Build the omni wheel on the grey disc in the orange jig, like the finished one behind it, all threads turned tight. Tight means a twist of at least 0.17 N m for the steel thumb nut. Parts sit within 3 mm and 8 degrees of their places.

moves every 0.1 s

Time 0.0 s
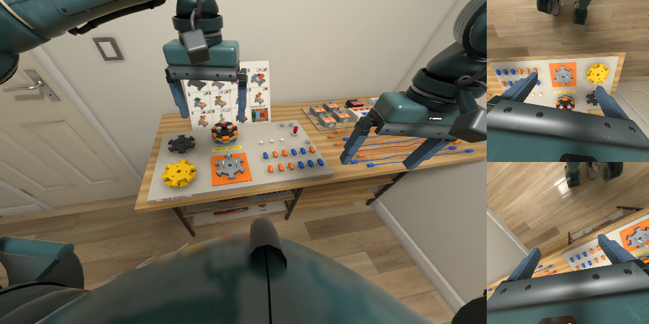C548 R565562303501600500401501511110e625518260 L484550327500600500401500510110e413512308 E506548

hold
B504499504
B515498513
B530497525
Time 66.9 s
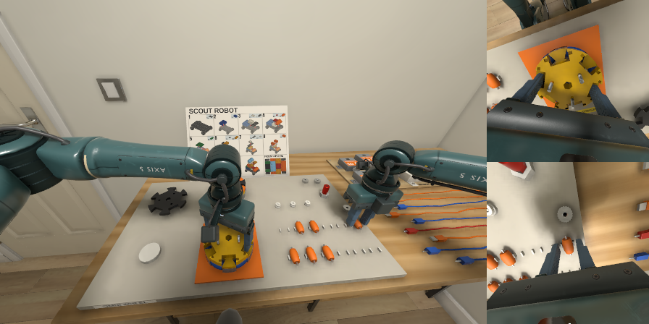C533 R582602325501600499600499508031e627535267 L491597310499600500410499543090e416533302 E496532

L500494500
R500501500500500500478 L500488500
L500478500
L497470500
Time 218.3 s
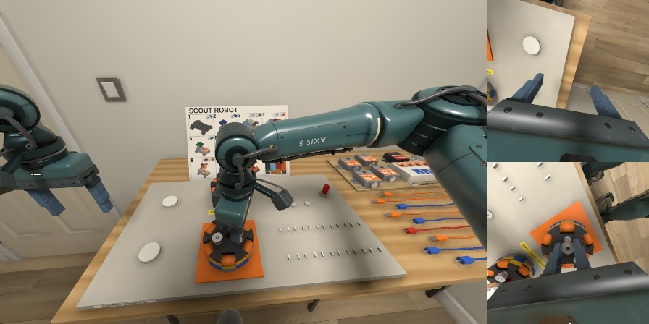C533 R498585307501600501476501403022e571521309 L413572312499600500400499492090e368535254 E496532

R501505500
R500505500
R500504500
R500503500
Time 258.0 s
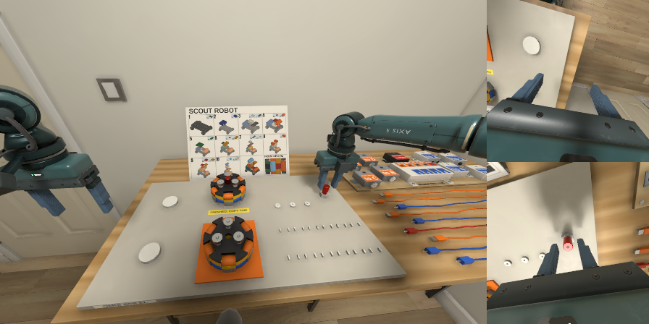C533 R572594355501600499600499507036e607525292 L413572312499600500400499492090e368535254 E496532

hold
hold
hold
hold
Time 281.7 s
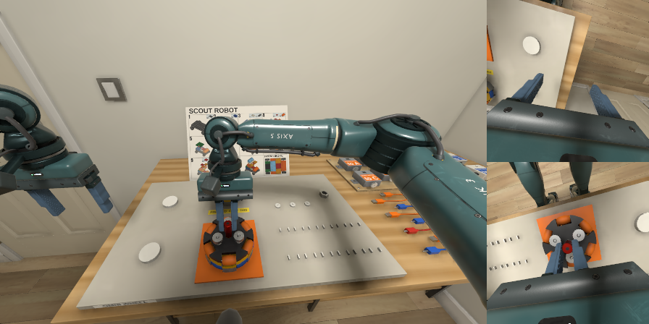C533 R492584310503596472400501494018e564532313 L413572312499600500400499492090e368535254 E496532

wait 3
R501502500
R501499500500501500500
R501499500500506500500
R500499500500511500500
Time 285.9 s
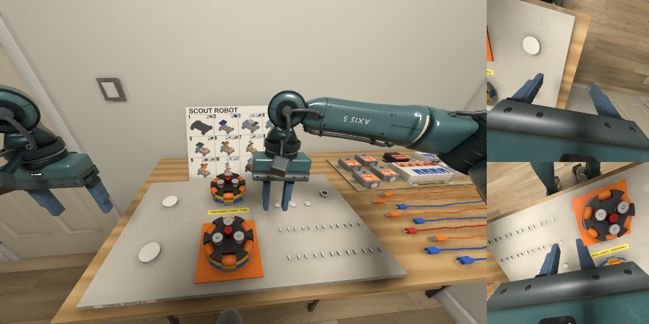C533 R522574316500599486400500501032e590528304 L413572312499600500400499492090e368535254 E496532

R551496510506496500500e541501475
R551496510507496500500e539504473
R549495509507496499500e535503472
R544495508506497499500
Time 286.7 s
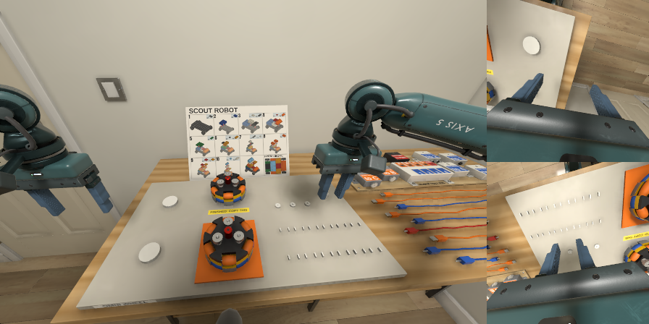C533 R552571322501600499400501493032e615531285 L413572312499600500400499492090e368535254 E496532

R504500501
R501500500500500499500
hold
hold
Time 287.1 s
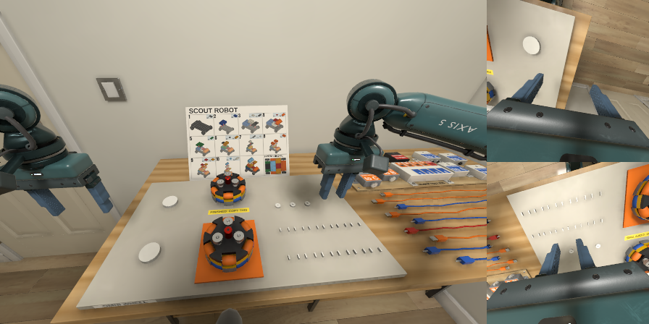C533 R553571322501600500400501492032e616531284 L413572312499600500400499492090e368535254 E496532

hold
hold
hold
hold
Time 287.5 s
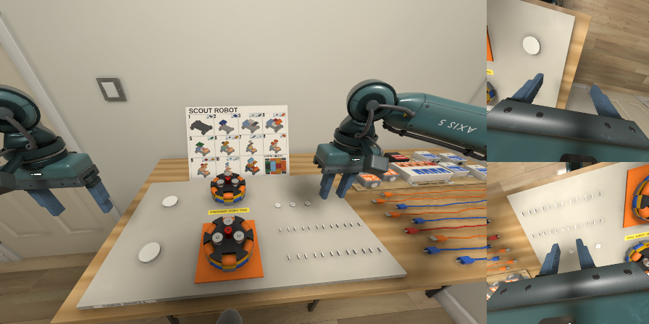C533 R553571322501600500400501493032e616531284 L413572312499600500400499492090e368535254 E496532

hold
hold
hold
hold
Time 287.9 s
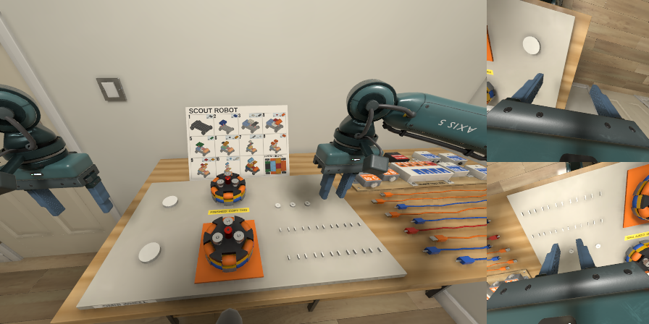C533 R553571322501600500400501493032e616531284 L413572312499600500400499492090e368535254 E496532

done
